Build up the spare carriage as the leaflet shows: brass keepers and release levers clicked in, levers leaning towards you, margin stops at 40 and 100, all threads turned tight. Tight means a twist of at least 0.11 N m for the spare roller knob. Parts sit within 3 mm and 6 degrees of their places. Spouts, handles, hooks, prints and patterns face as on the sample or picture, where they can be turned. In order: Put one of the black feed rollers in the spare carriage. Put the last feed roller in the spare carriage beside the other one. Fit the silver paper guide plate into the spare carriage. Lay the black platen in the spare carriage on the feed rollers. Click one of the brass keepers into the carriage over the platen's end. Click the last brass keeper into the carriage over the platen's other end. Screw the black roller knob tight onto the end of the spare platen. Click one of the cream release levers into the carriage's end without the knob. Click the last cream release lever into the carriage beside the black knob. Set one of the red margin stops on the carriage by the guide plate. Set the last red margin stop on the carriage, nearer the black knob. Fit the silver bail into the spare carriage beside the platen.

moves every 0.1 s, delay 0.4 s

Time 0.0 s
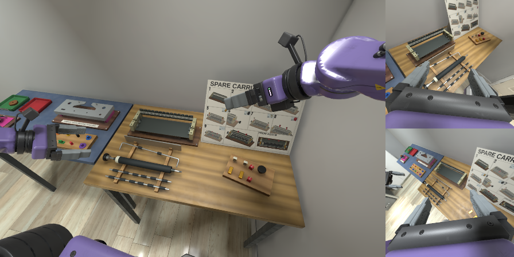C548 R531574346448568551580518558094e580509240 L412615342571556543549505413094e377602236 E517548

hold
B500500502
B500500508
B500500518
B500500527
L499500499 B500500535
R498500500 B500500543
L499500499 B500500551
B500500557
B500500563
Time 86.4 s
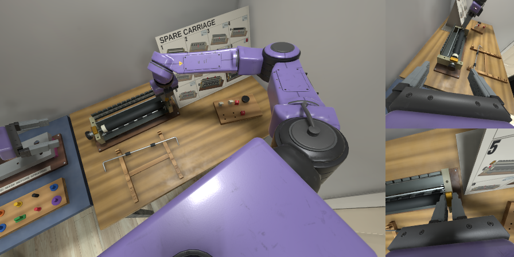C563 R470653368489597520587500549015e559588348 L379636318567550555563500423094e383556237 E464563

hold
hold
R500504501
R499508501500500500500
R499513501499500500500
R499514502
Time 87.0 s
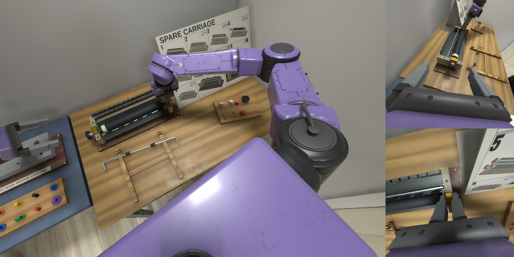C563 R470654368489597520587500549015e559588348 L379636318567550555563500423094e383556237 E464563

R500517502
R500520502
hold
hold
hold
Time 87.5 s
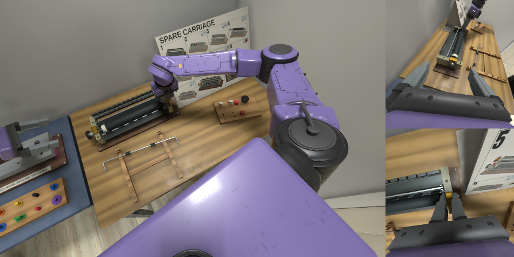C563 R469656369489597520587500549015e557589349 L379636319567550555563500423094e383556238 E464563

hold
hold
R500509501
R501499500499500499500
R501497500
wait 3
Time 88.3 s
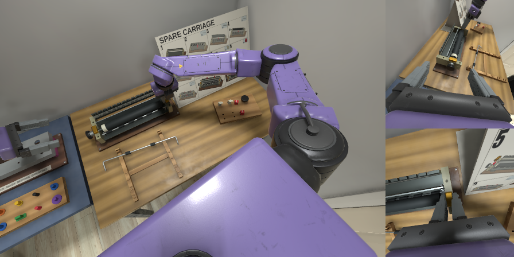C563 R469656370488597520587500549015e557589349 L379635319567550555563500423094e382556239 E464563

hold
hold
hold
hold
R500498500
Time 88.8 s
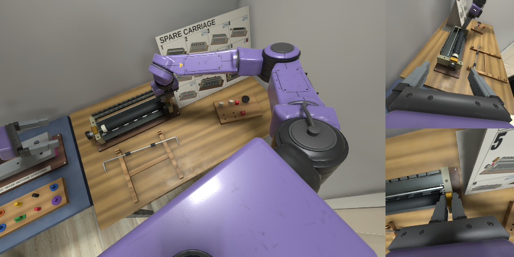C563 R470655368489597520587500549015e559588348 L379636318567550555563500423094e383556237 E464563

hold
R500498500
hold
R500503500
R500508501
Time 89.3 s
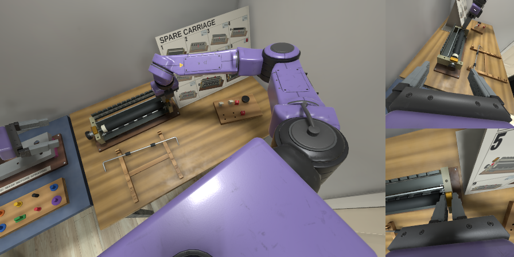C563 R470655368489597520587500549015e559588348 L379636318567550555563500423094e383556237 E464563

R500513501499500500500
R500516502
R500519502499500499500
R500522502
R500523502
